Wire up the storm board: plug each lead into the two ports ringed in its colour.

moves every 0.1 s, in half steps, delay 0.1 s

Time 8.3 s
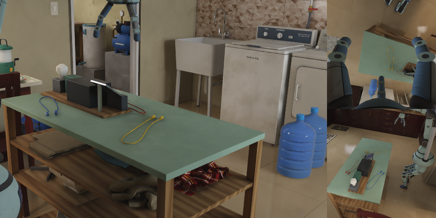C516 R469527562500600500445500584142t500418647i571541647m429541647e394474520

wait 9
R499502501t500501500i499500500m501500500
R495512507499494501500t500512500i490494500m510494500
R490526516496486504500
R482546532491474508500t500510499i491495499m509495499
R475566544488464511500t500507499i491495499m509495499
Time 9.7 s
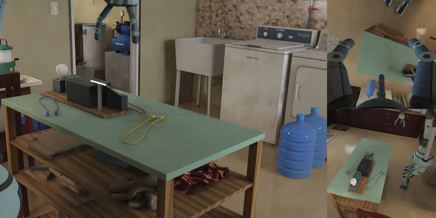C516 R468530563498600498441501581128t500428647i562536647m438536647e395474520

R467582553485454513500t500506500i490495500m510495500
R461592559484448515500t500505500i490494500m510494500
R456598563482444516500t500506500i489494500m511494500
R458598564482446516500t500507500i490494500m510494500
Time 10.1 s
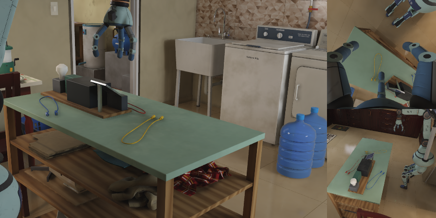C516 R461547574491598485417502556106t500436647i551530647m449530647e401477527

R458596564484446515500t500508500i490494500m510494500
R456598563486444515500t500509500i490494495m510494495
R455598561486446515500t500509500i490494492m510494492
R454598562485446513500t500509500i488493487m512493487
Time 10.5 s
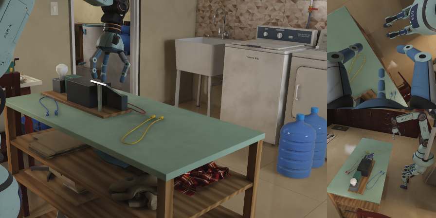C516 R451569588490594467401496517080t500446646i539522646m461523646e407483542

R455598564487446512500t500511495i490494490m510494490
R455598564489448512500t500512492i490494494m510494494
R455598561489448512500t500512489i493496498m507496498
R454598560488450511500t500513491
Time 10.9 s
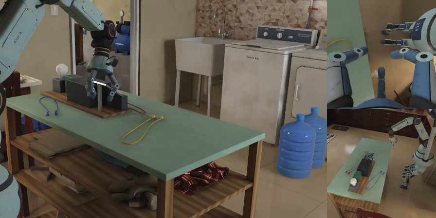C516 R442591601497589454404485477050t500460642i525515633m475515633e409495560

R459586553492456509500t500510494
R465574545494462508500t500507497
R476552530497472505500t500505499
R485532519500484503500t500495502i496498498m504498498
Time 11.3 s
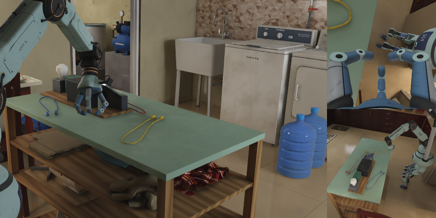C516 R433610613508585448419475447034t500473633i521512632m479512632e407508576

R491516508t500504498i486492491m514492491
R497504503500498500500t500503500i500500501m500500501
Rt500504499
hold
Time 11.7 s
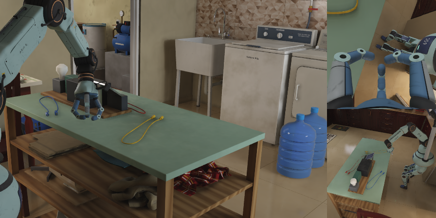C516 R431614615510585448423474442022t500475633i513508628m487508628e405511579

hold
B500501500
B501504501
B502508503
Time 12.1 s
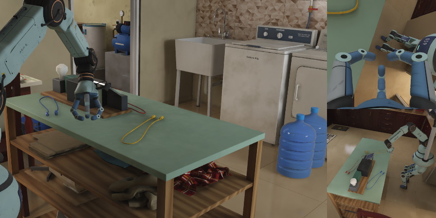C516 R431614615511585448423474441030t500477632i520511633m480511633e405511579

B504512505
B505515506
B505519508
B506523509
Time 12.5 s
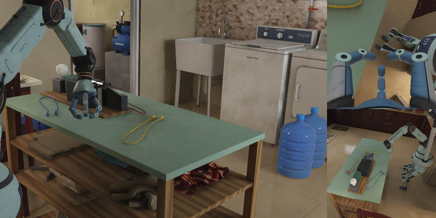C516 R428614620511585448424474441030t500477632i520511633m480512633e403511584

B507526510
R500502503 B508529511
B508531512
B509533513
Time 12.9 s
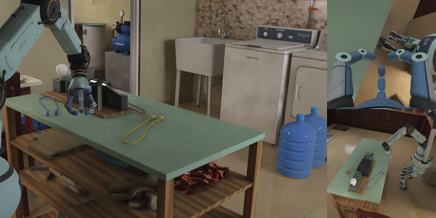C516 R421614633513585449426474438030t500477632i520511633m480512633e397511596

B510535514
B510537514
B510537514
B510537514
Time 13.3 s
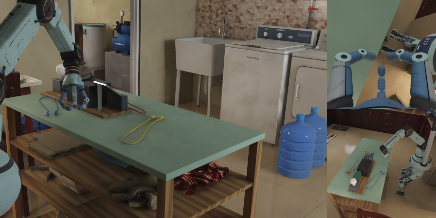C516 R410614650515585449429474435030t500477632i520511633m480512633e388511612

B510538515
B510538515
B510537515
B509535514
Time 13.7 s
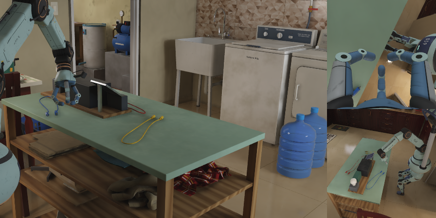C516 R399614667517585450432474432030t500477632i520511633m480512633e378511628

B509533513
B509531512
B508529511
B507526510
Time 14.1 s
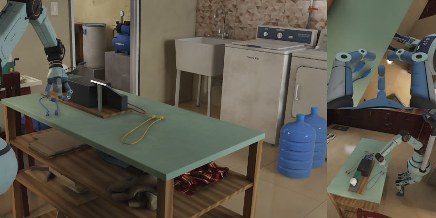C516 R387614683519585451435474429030t500477632i520511633m480512633e369511643

B506522509
B505519507
B504516506
B504512505
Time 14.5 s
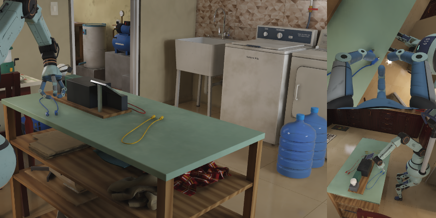C516 R379614693521585451437474427030t500477632i520511633m480512633e362511652

B503508503
hold
hold
hold
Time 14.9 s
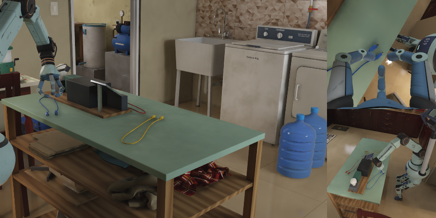C516 R376614697521585451437474427030t500477632i520511633m480512633e359511656

hold
hold
R500512506
R501524510
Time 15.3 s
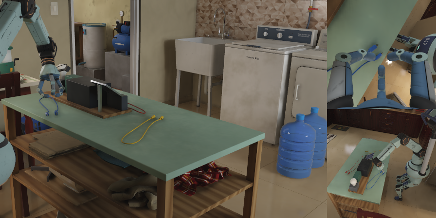C516 R376614696521585451437474427030t500477632i520511633m480512633e359511656

R502532514
R502534514
R503532513
R502526511
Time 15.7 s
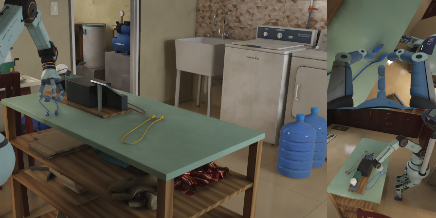C516 R377621699521585451437473427030t500477632i520511633m480512633e359516659

R500516506
hold
hold
hold
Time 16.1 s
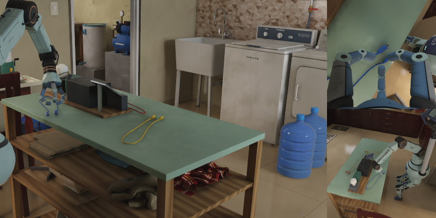C516 R377624700521585451437474427030t500477632i520511633m480512633e360519661

hold
R502510496496500498500
R505520490489500496500
R508530485483500493500
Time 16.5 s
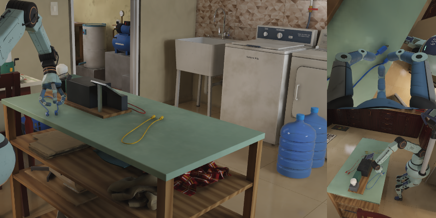C516 R377626700522583449437472427030t500477632i520511633m480512633e360520662

R508534482482500492500
R508528482486498493500
R508518482492498497500
R505508485
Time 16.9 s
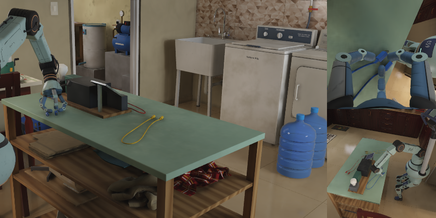C516 R379632696526576440436467430030t500477632i520511633m480512633e359528666

R505504490m499500500
hold
hold
Rt500506500i495497500m504497500
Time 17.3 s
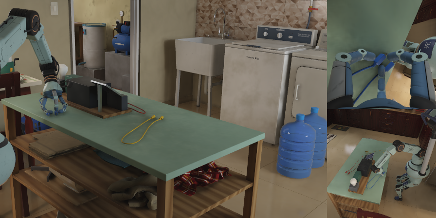C516 R380632694526576440436467431030t500477632i520511633m480512632e360528666

Rt500501500i498499499m501499500
Rt500503499i496497497m504497498
Rt500504498i494496496m506496497
R500502500t500504501i497498501m503497501
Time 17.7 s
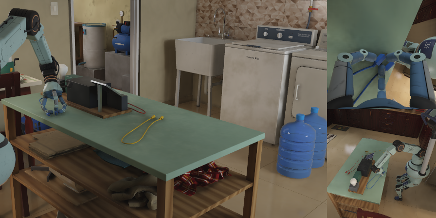C516 R380632694526576440436467431023t500480632i516509631m484510631e360528666

Rt500503501i498499502m502498502
Rt500503501i498499502m502498502
Rt500504500i497499501m503498501
Rt500501499i498499499m501499499
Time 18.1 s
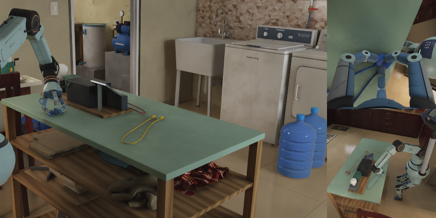C516 R380633694526576440436467431014t500485633i513507632m487508633e360529666

Rt500503498i495498497m504497497
Rt500505497i493496495m507495495
R500494500
R498486504i496497498
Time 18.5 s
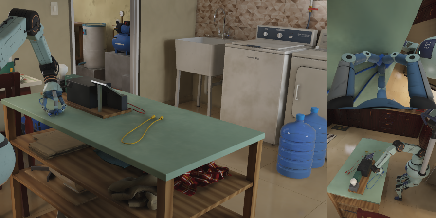C516 R380632694526575440436467431009t500486632i508505630m489508632e360529666

R495474510
R492464515
R493464517
R493474514
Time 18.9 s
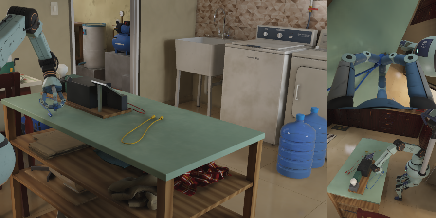C516 R379626696526576440436467430007t500486633i506503629m490508632e359526665

R497486508
R500494503
R500498500
hold
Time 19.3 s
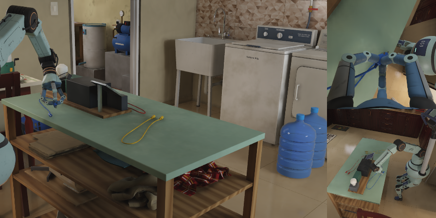C516 R378623698526575440436467431007t500486633i506503629m491508632e358526665

hold
hold
hold
hold
hold
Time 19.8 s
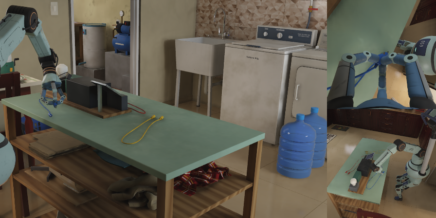C516 R378623698526575440436467431007t500486633i506503629m491508632e358526665

R512498489499506499500
R526496475499512499500
R541494459503524497500
R551490446507536496500
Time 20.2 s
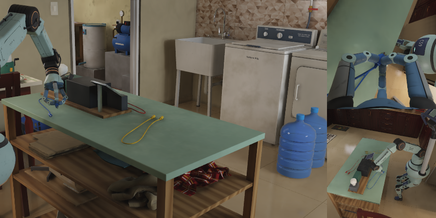C516 R382623694523575438431467435007t500486633i506503629m491508632e360525664

R557488444510550494500m503494497
R557488444513558491500
R556488448515562490500
R555488451516564488500
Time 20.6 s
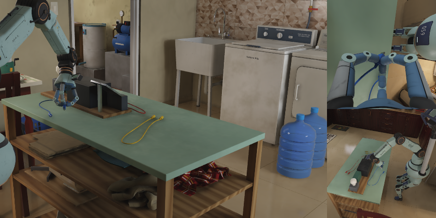C516 R394620682503580440409477465007t500486633i506503629m491508632e372516656

R555488454515564487500
R557488455512564487500
R556490458511564488500
R555490459511564488500i500501501m502494497
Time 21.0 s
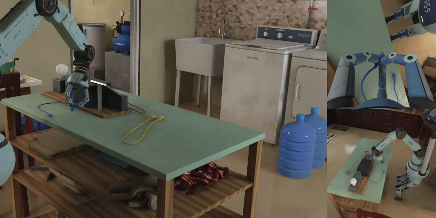C516 R405618672484587453401488511007t500486633i506503629m491508632e383508645

R555490462511562485500
R557488465511564485500
R559488470509564486500
R563490471509566486500t500504498
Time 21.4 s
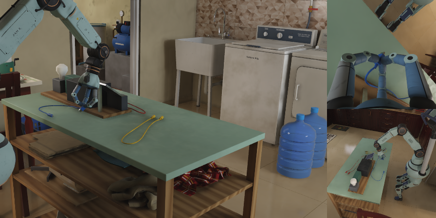C516 R417616664474592471418495557007t500486633i506504630m491508632e390502634

R562492477511564485500
R565490480512564487500t500503498m501494498
R569490487512564487500i501500501
R568492493512564487500
